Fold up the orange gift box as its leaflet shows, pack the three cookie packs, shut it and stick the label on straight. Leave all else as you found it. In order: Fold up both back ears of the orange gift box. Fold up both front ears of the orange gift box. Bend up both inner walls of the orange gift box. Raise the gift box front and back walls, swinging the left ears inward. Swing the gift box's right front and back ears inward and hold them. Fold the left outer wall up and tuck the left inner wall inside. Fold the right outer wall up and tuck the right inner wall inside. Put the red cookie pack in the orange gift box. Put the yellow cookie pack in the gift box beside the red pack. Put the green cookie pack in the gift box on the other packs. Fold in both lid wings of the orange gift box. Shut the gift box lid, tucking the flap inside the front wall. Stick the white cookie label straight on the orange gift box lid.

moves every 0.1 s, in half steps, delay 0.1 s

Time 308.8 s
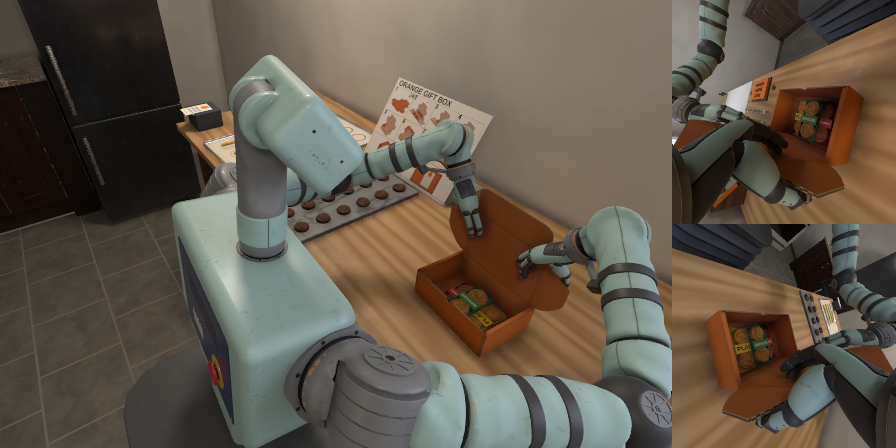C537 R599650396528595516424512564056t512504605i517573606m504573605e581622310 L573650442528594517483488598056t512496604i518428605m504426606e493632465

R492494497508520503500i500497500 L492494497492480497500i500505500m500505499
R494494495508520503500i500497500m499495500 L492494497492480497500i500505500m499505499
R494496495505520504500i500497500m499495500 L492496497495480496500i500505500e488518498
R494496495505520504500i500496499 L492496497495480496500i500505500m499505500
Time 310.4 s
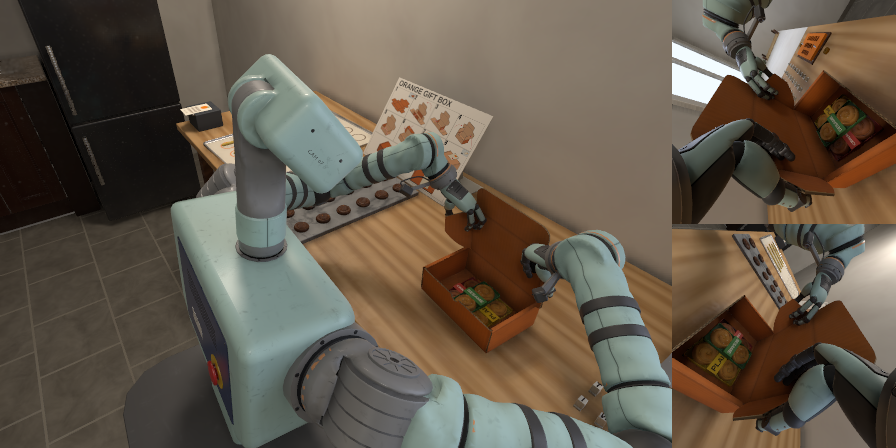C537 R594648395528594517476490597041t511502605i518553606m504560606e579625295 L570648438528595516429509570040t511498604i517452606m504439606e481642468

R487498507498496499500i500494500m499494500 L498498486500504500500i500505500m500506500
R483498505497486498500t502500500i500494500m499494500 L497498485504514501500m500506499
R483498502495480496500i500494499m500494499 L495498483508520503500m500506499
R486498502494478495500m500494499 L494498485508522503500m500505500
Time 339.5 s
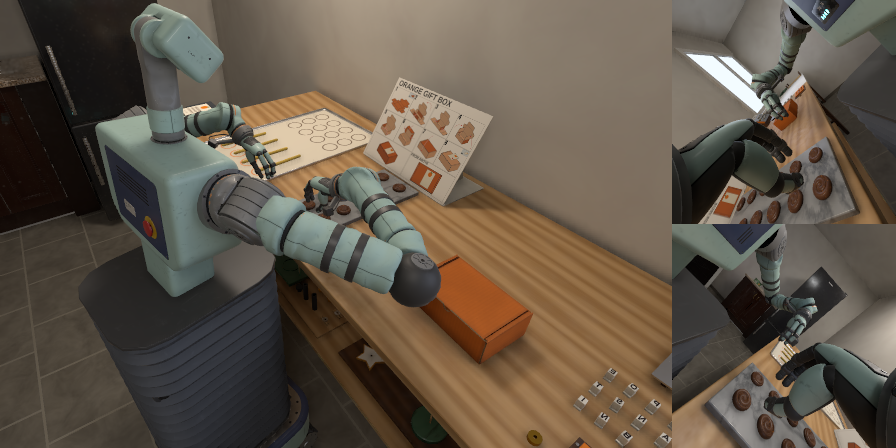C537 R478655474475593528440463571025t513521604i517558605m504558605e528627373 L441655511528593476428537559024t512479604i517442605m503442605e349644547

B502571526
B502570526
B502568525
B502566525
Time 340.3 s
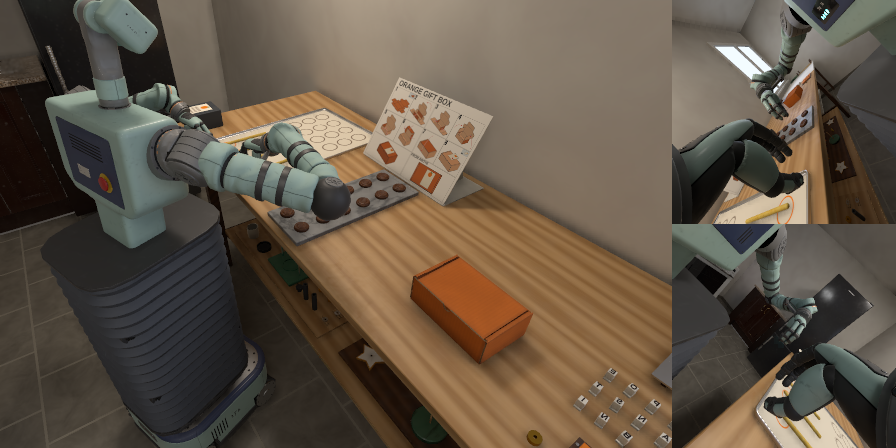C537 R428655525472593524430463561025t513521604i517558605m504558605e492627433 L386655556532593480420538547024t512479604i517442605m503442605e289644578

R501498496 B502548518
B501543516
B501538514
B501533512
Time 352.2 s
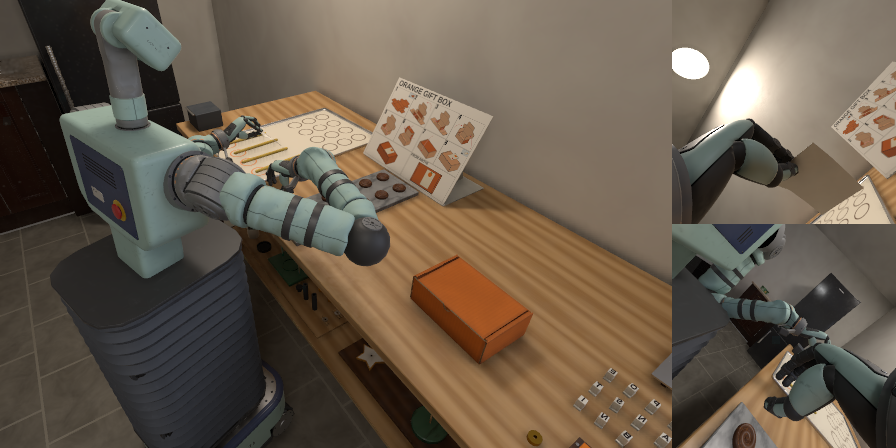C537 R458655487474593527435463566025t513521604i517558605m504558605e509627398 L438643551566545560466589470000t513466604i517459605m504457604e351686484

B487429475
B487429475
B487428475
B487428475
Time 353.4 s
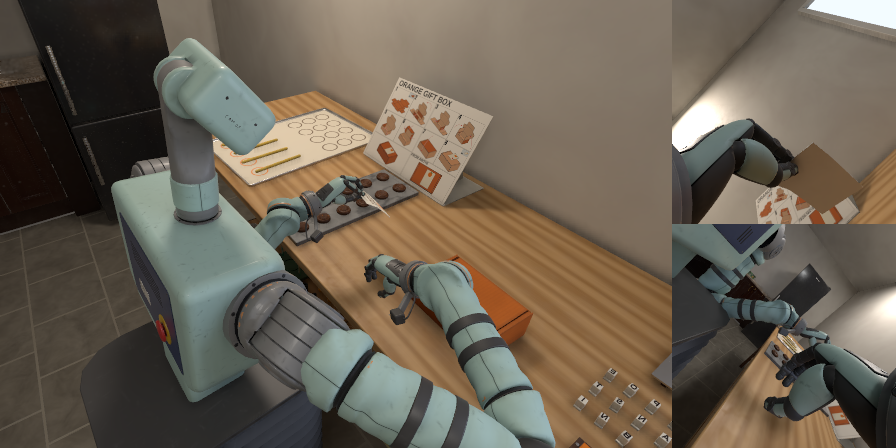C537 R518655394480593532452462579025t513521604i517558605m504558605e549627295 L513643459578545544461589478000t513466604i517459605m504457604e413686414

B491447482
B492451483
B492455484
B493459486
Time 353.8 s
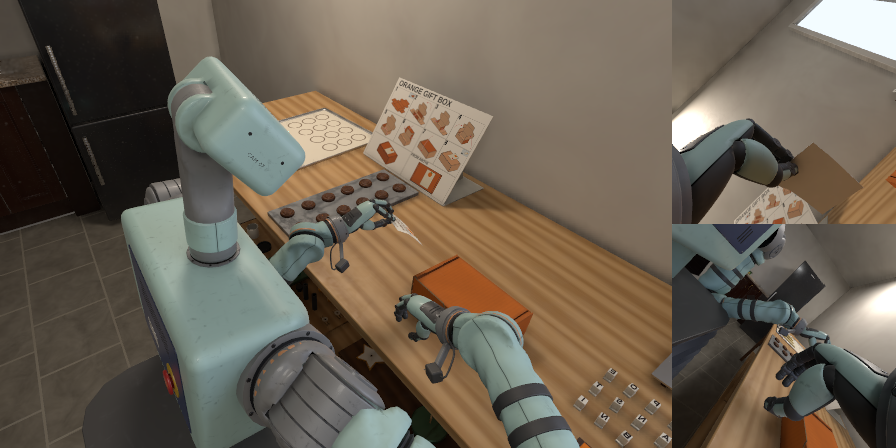C537 R529655369482593533456462581025t513521604i517558605m504558605e555627268 L528643435580545539459589480000t513466604i517459605m504457604e426686394

B494464488
Lt504482492i499510496 B495469489
B496474491
B496479493
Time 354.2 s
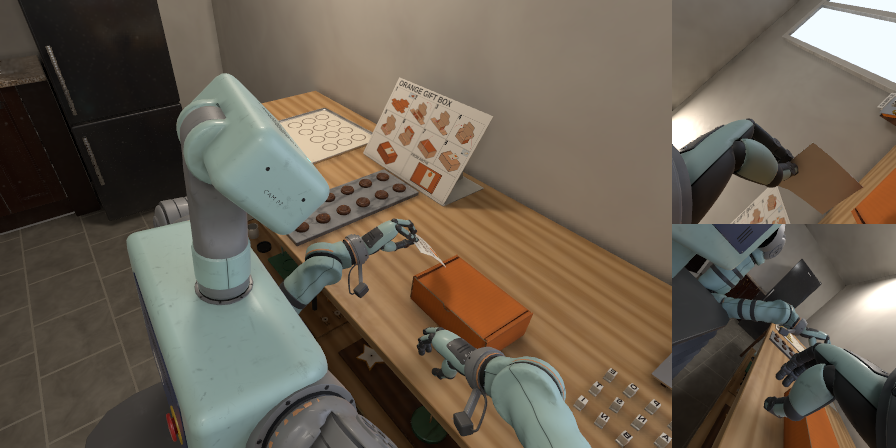C537 R536655351483593534459462583025t513521604i517558605m504558605e558627249 L537643417581545536459589482000t513466604i517459605m504457604e435686380

B497485495
Li500512495 B499490496
hold
hold
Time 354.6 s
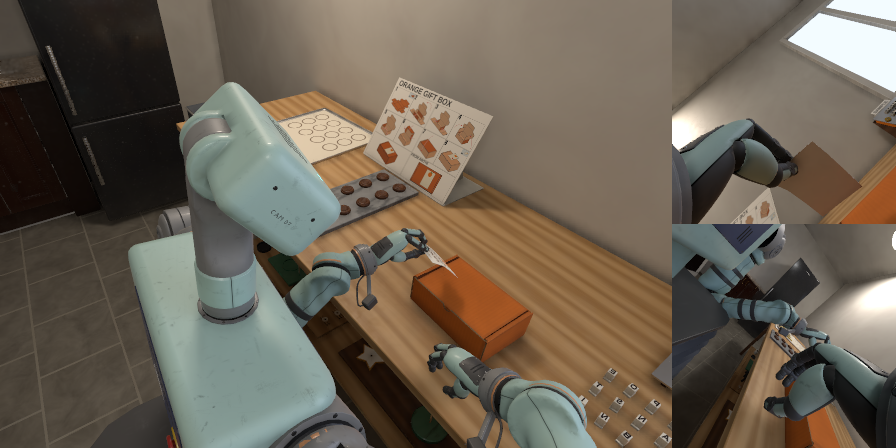C537 R539655344484593534460462584025t513521604i517558605m504558605e560627240 L541643410582545535458589482000t513466603i515459605m504457604e438686374

Li501514494
hold
hold
Li499511495
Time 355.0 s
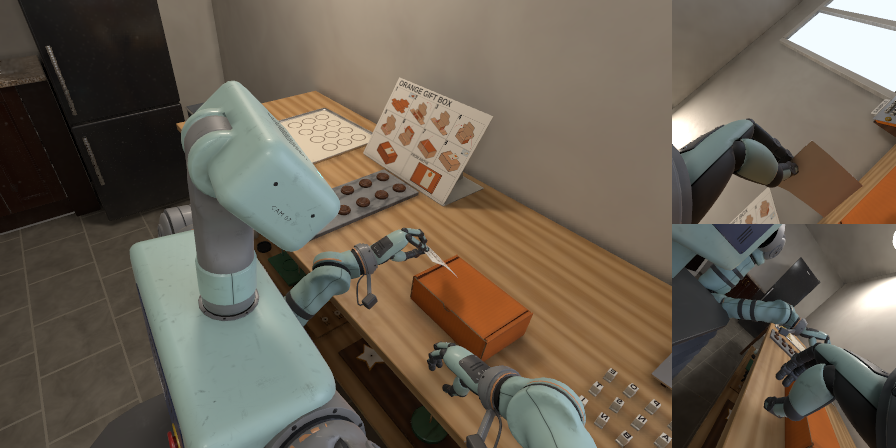C537 R539655345484593534460463584025t513521604i517558605m504558605e560627240 L541643411582545535458589482000t514466604i518459605m504458604e439686373

Lt503482492i499510496
Li498508496
Li497507497
hold
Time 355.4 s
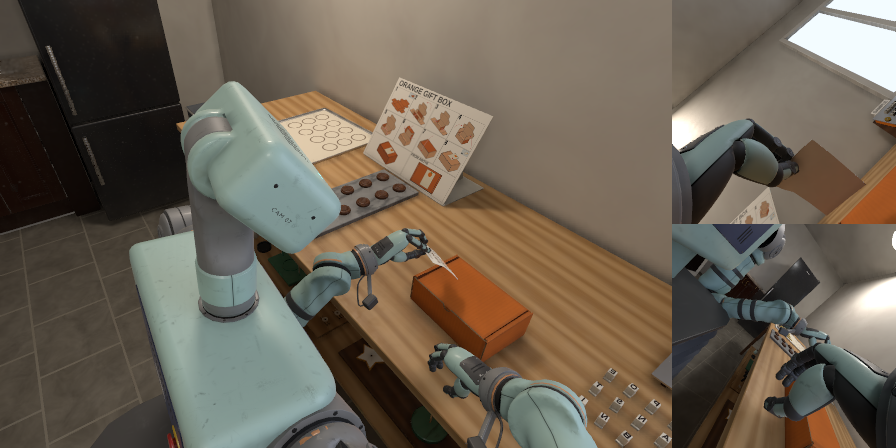C537 R539655345484593534460462584025t513521604i517558605m504558605e560627240 L541643411582545535458589482000t514465603i519458605m504457604e439686373

Lt502484493i498512495
Le492504532
Li499514494e483506576
Li500516493e480504602
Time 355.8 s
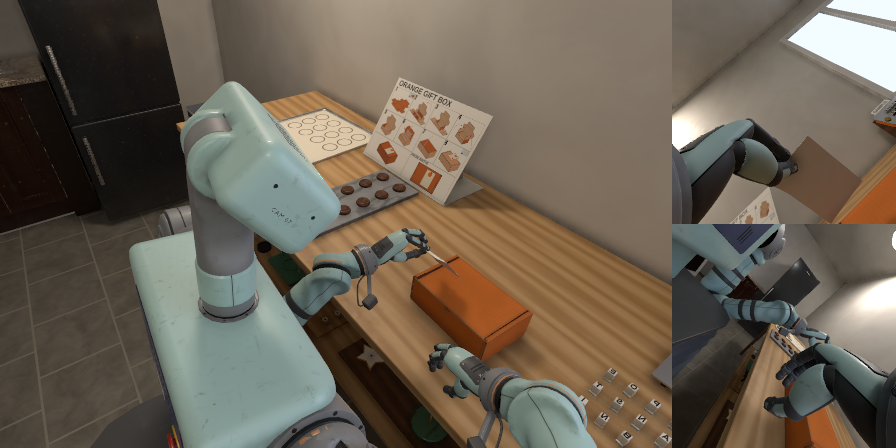C537 R539655345484593534460462584025t513521604i517558605m504558605e560627240 L541643411582545535458589482000t514464603i515457606m504458604e438687376

Li501517492e483494612
L497498500e488484618
Lt501484493i499513494e493472622
Lt500484493i498511495e502460624
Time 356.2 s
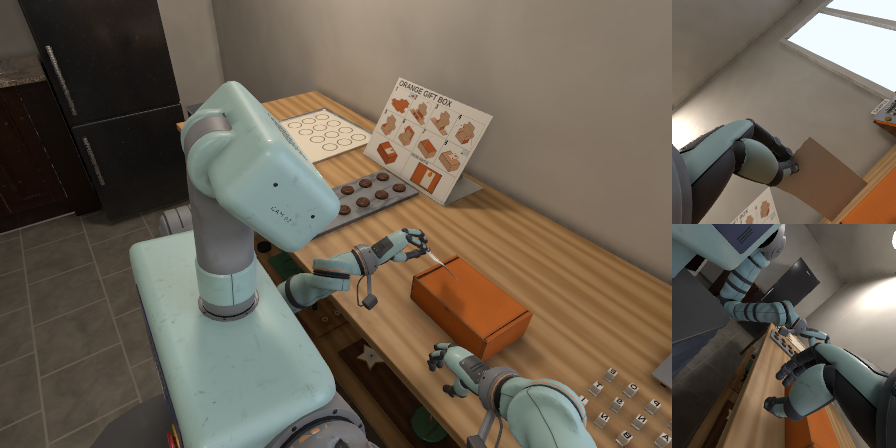C537 R539655345484593534460463584025t513521604i517558605m504558605e560627240 L541643411582545535458589482000t515465603i518458605m504457604e435686400

Li499513494e509448624
Li501517492e518436619
R518496516496504499500 L508496496i500516493e532450579
R551496545490510497500 L527496486500494500500i499514494e550486517
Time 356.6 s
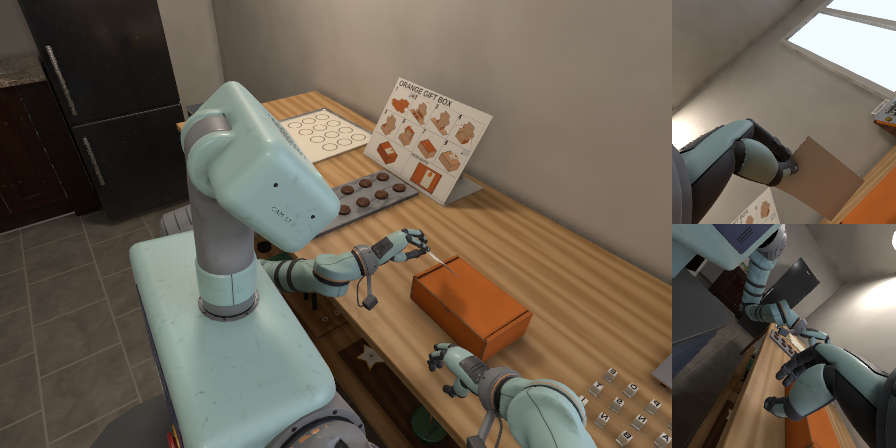C537 R539655346484593533460463584025t513521604i517558605m504558605e560627240 L541643411582545536459589483000t514465603i518457606m504457604e436675426

R573496566487514494500 L540496475500490500500e563512476
R581496572485516496500 L544496474499492502500e564518464
R582496570485518496500 L543496475499492502500i500515493e560514463
R579494571485518493500 L541494474500492500500e558510462
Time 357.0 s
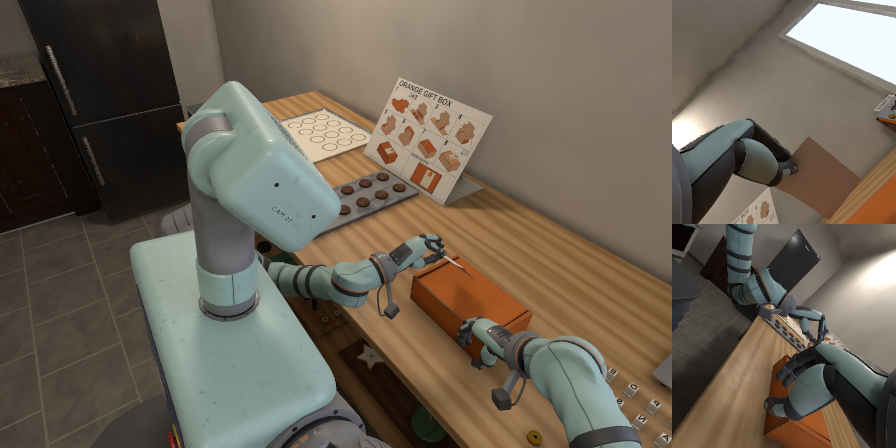C537 R556655359488596525469473591025t513521604i517558605m504558605e568627254 L550643406579545541459589480000t514465603i516457606m504458604e449675425

R578492572485516493500 L540494473501492498500e557506461
R581494572485516493500 L538496474500490500500i499514494e554504461
R581496572485518493500 L539498480500492500500
R581496572485518493500 L537506486500494500500
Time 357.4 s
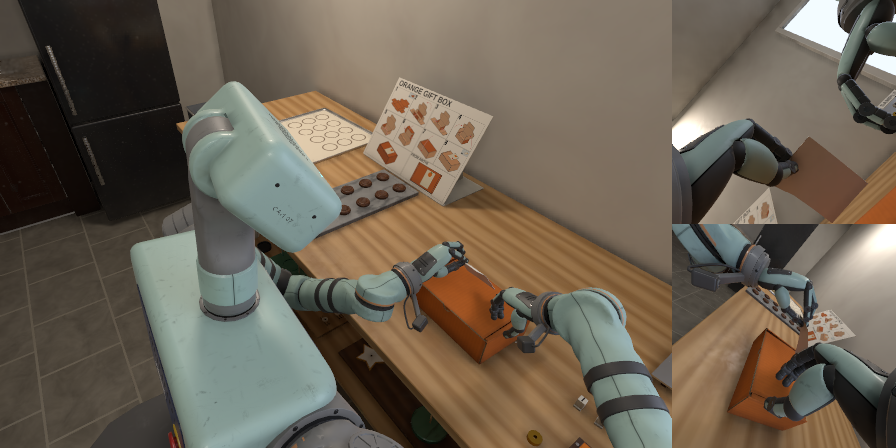C537 R575655374494599514479485597025t513521604i517558605m504558605e574624272 L559642401576545547461589477000t514465603i518458606m504457604e461677416

R580494573485518493500 L532516495500496500500t500484493i498512495
R580494573486518492500 L528524507
R561496556489514494500 L518522512
R527496527 L505510509i499514494
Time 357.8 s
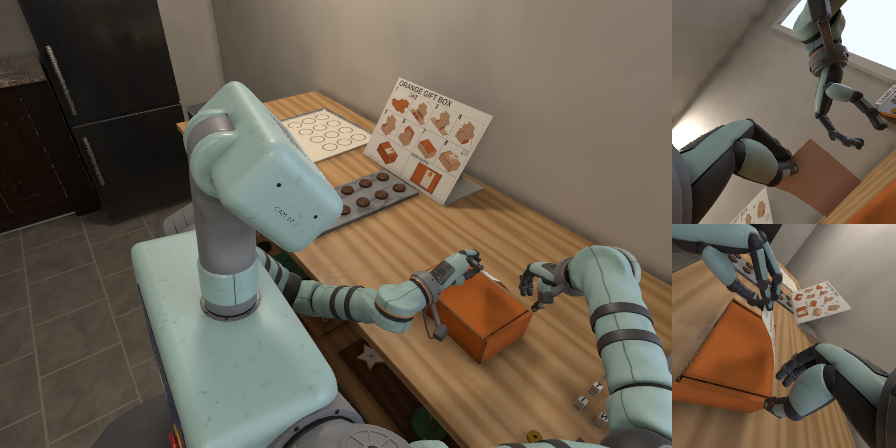C537 R593655389498600503491497600025t513521604i517558605m504558605e575620294 L567647401575545549462589476000t513465603i516458605m504457604e467676412

R503496505500502497500
R498496496
Li497509496
L498498499i497507497m499507496
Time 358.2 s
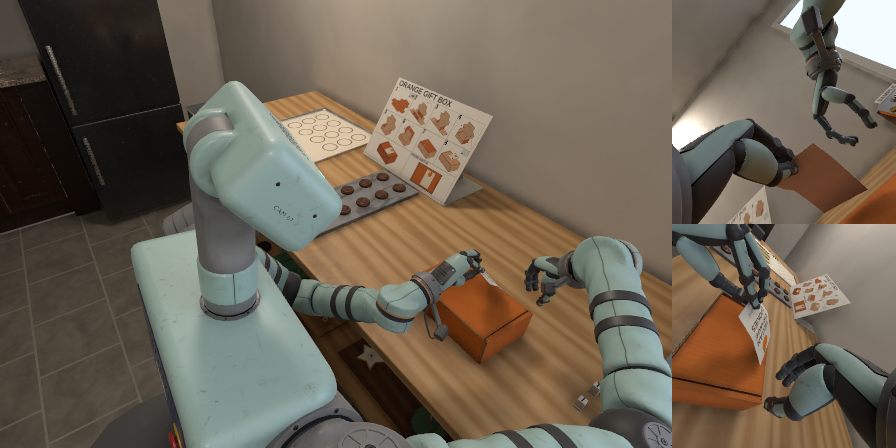C537 R595655391499600502493498600025t513521604i517558605m504558605e575618299 L567648401575545548462589476000t513466604i520460605m504456605e466676412

R499498502
R498498503 L500498500i499510495m500506496
Lm501504498
R497496500
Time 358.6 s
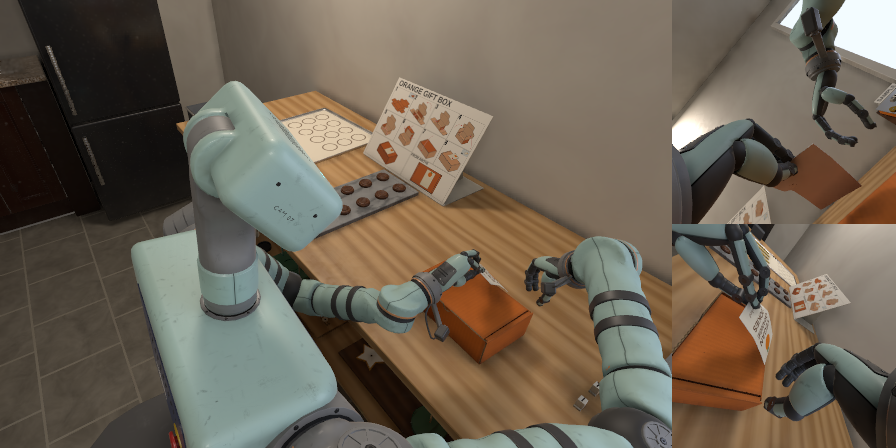C537 R595655391500600502493498600025t513521604i517558605m504558605e575618299 L567648401575545548462589476000t512466604i519460605m503456604e467676412

Lt503483492i498506497m501506497
hold
L497498500498498499500
L498500499492492497500i497510496m500508496
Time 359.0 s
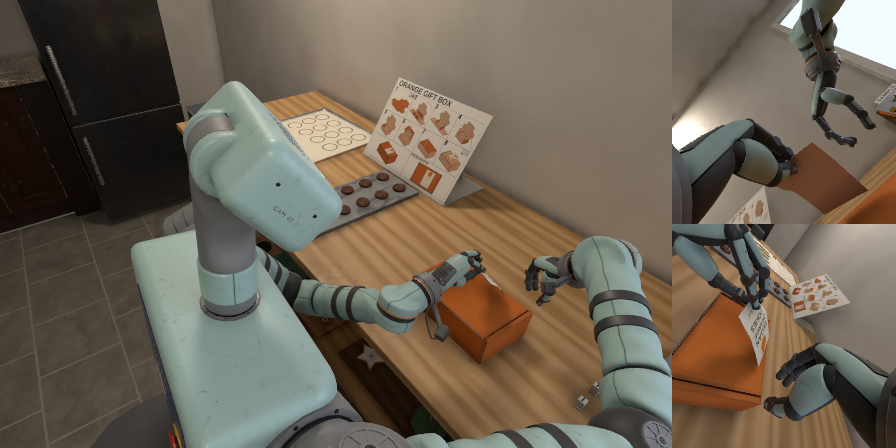C537 R595655391500600502493498600025t513521604i517558605m504558605e575618299 L567648401575545549462589476000t513464603i519458605m504455605e467676412

L498502499485486493500
L500500497480484489500t502486494i497513495m500507496
L500500497480482489500i498514494m501506497
L500502497480482489500e516504457
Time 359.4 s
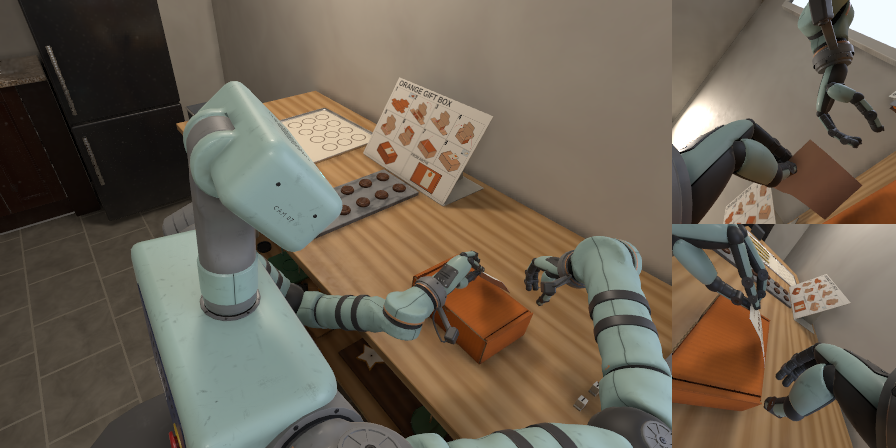C537 R595655391500600502493498600025t513521604i517558605m504558605e575618299 L568649401572547551470587462000t512465603i515457605m503457604e468678405

L500502497483482489500t504484493i500515493m501504497
L498498499489490494500t502484493i497509496m500506496
hold
hold
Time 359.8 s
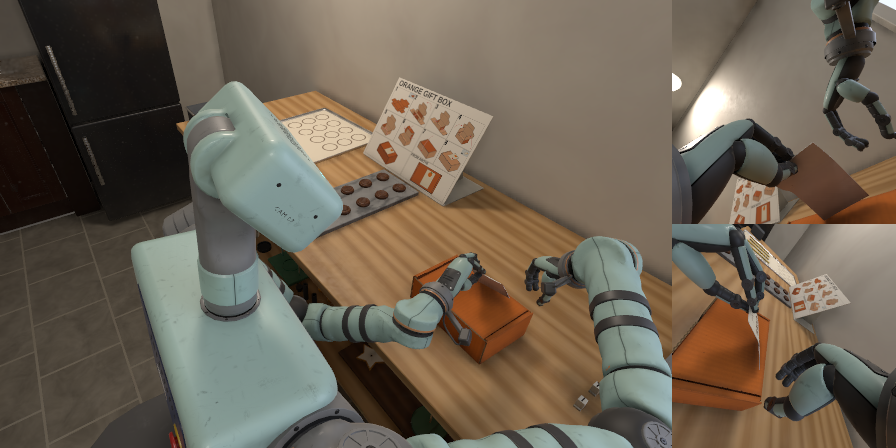C537 R595655391500600502493498600025t513521604i517558605m504558605e575618299 L568649401570549552479584450000t513465603i519458605m503456604e470679396

Li498511495
hold
hold
Li496509496m501506497
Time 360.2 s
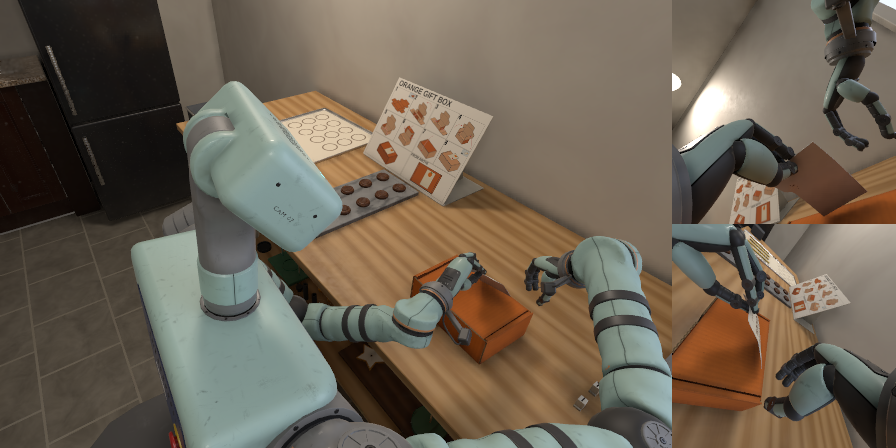C537 R595655391500600502493498600025t513521604i517558605m504558605e575618299 L568649401570549552479584450000t513465603i521459605m503456604e470679396

L497496500t502487495i496506498m501505498
Lt501490496i496505498m501504498
Li497507497
Li498509496m500505497
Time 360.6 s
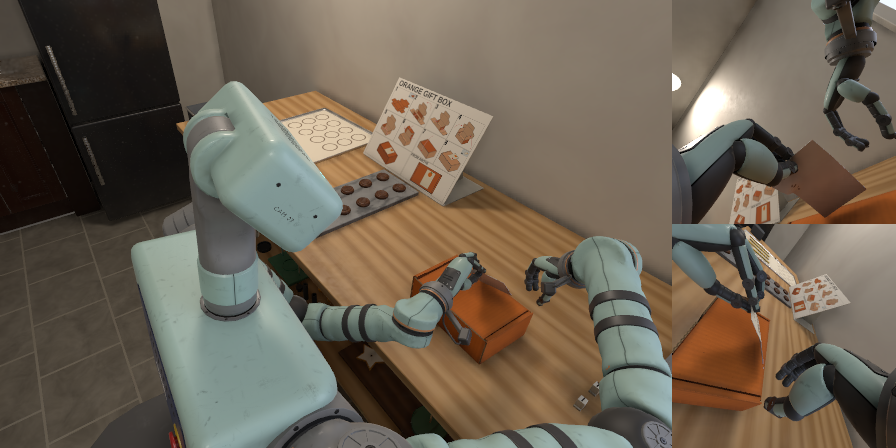C537 R595655391500600502493498600025t513521604i517558605m504558605e575618299 L568649401570549552478584450000t514465603i519457606m503456604e470679396

Li498510496
L499496502503502502500t501492497i498509497m500504498
L499496504508510506500t501493498i498508497m501503499
L499496504511514509500t501494498
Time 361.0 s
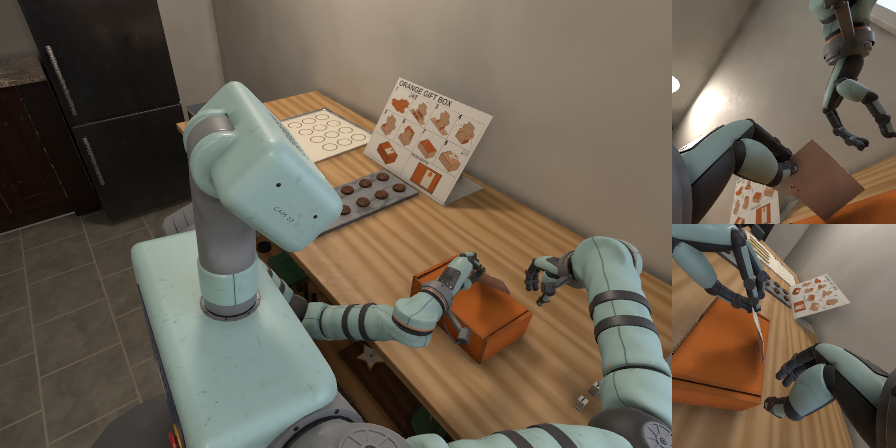C537 R595655391500600502493498600025t513521604i517558605m504558605e575618299 L568649401570549552476585452000t514465603i518457606m503456604e470679397

L499496504511516509500i500507498
L500494503511516509500i500505498
L500494503511516509500
L500496503509514507500
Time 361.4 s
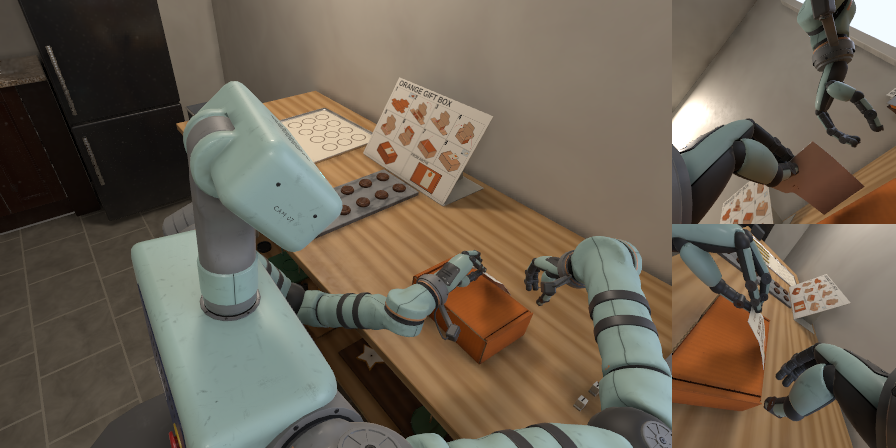C537 R595655391500600502493498600025t513521604i517558605m504558605e575618299 L568649402572549548465586463000t514466604i518458605m504456604e469678405

hold
hold
hold
L497498498500498500500
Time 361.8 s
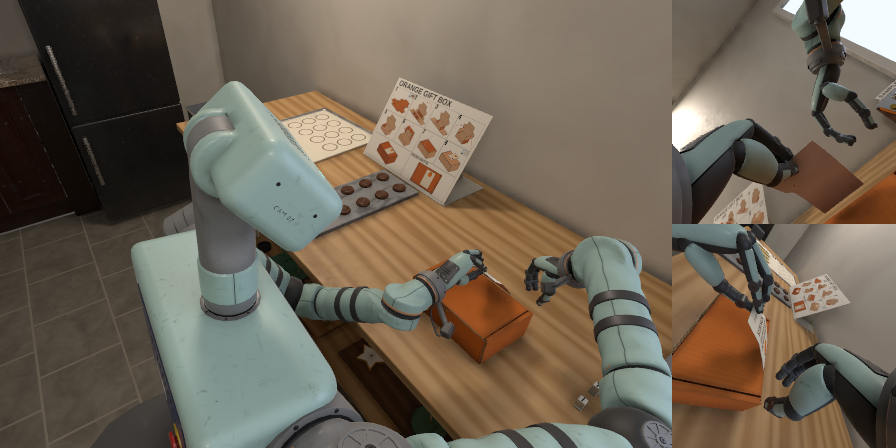C537 R595655391500600502493498600025t513521604i517558605m504558605e575618299 L569649402573550546462587468000t514466604i518458605m504456604e468677409

L495502496
L495504496502498501500
L494504498t501492497
L496506499500498500500i499507497
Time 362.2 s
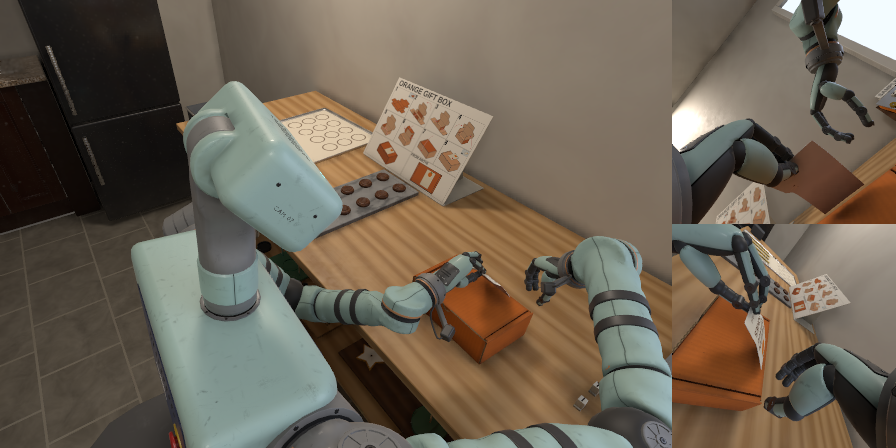C537 R595655391500600502493498600025t513521604i517558605m504558605e575618299 L568650402572550548461586468000t514466604i518458605m504456604e468677408

R495498503 L496512499
R479506519 L488524493t501491497m500503498e486504502
R462516539 L477536487e476508501
R454518548 L474540485
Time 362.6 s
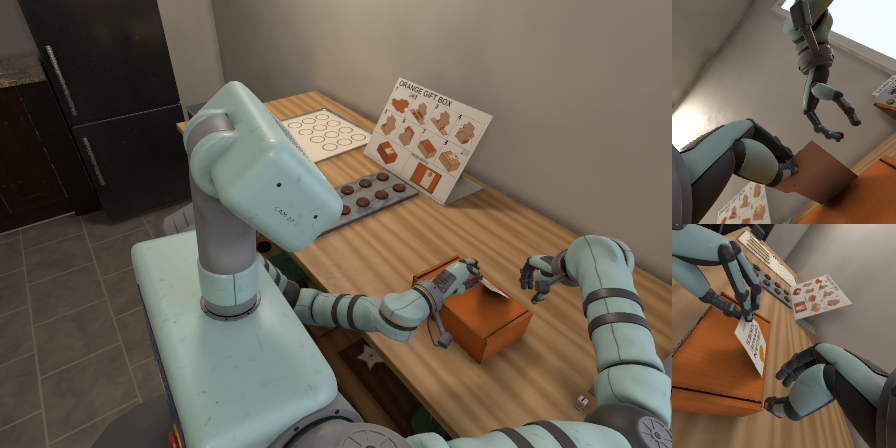C537 R592656394499600502493498600025t513521604i517558605m504558605e574619301 L567655400572550548462586467000t514466604i518458605m504456604e466678408

R455518551 L476542486
R456520549 L480542489
R457522545501500498500 L485538490
R469530526 L489522494
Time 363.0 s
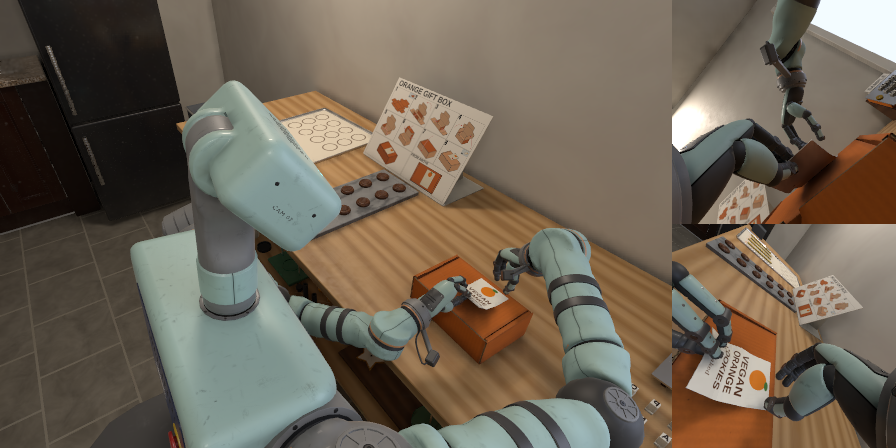C537 R583661405500600502493498600025t513521604i517558605m504558605e571621309 L562664398572550548462587467000t514466604i518458605m504456604e459681406

R482538506
R491534498 L500498497
R497524498
R498510499 L498496499
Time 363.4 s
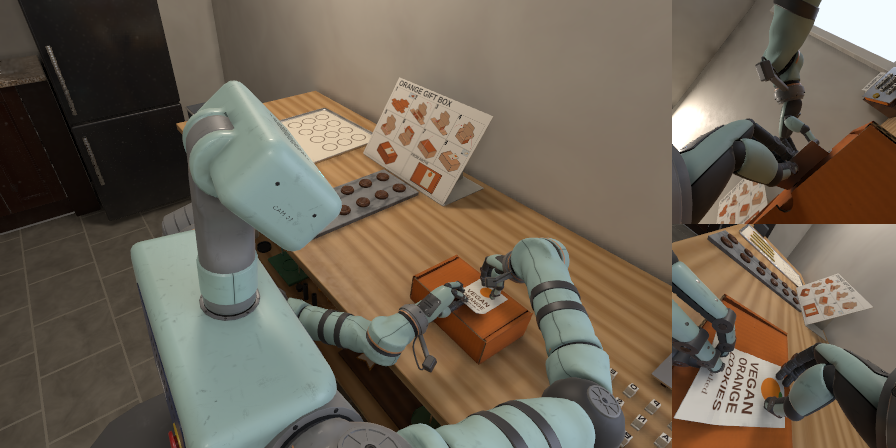C537 R580669408500600502493498600025t513520604i517558605m504558605e569625312 L561666397572550548462586467000t513466604i518458605m504456604e457681406

hold
hold
hold
hold
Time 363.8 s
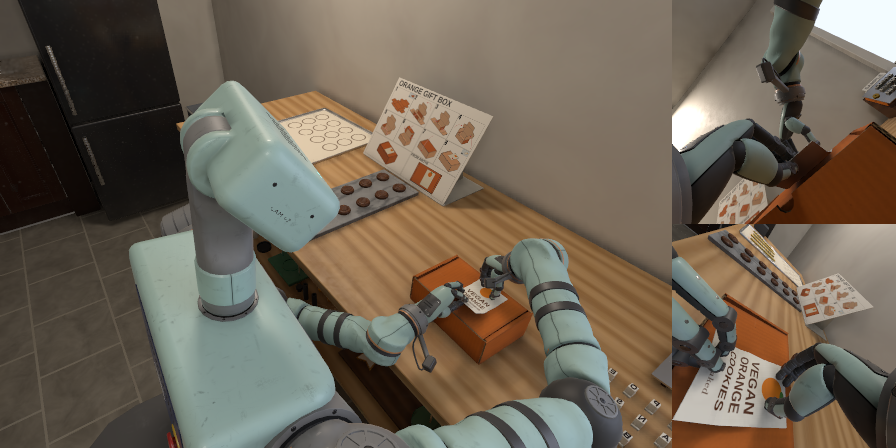C537 R580669408500600502493498600025t512520604i518558605m504558605e569626313 L561666397572550548462586467000t514466604i518458605m504456604e458681406

Rt501500500 Lt500495498i499504498m500502499
Rm500501501 Lt501500500i500500501m500501500
Lt500501500i500499500m500499500
Rt502500501 Lt500502500i500498500m500498500
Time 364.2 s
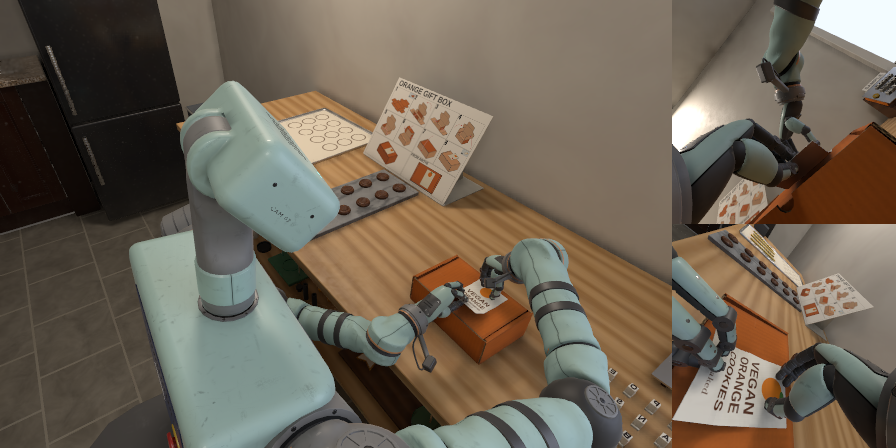C537 R580669408500600502493498600025t512520604i518558605m504558605e569626313 L561666397572550548462586467000t514466604i518457605m504456604e458681406

Lt500502500i500498500m500497500
Lt500503500i500497500m500497500
Lt500507500i500492500m500494500
Lt499508501m500495501
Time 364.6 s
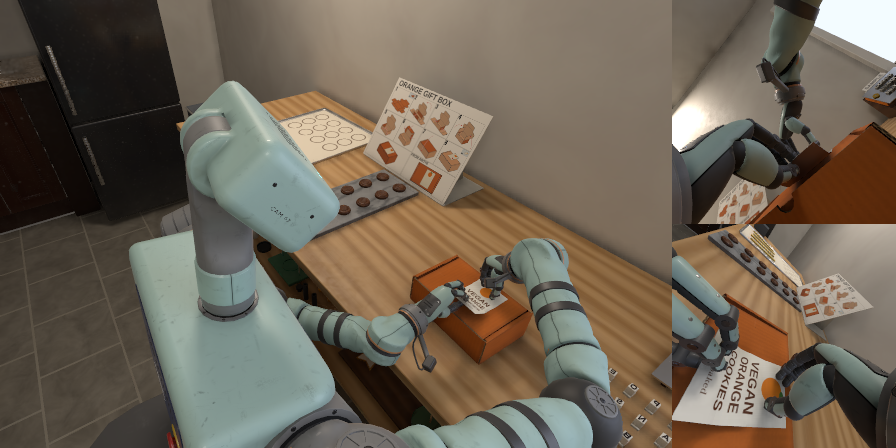C537 R580669408500600502493498600024t512521605i518558605m504558605e569626313 L561666397572550548462586467003t513469604i518454605m504453604e458681406

Lt499508501m500496501
Lt499506501
Lt499505500
Lm500499500
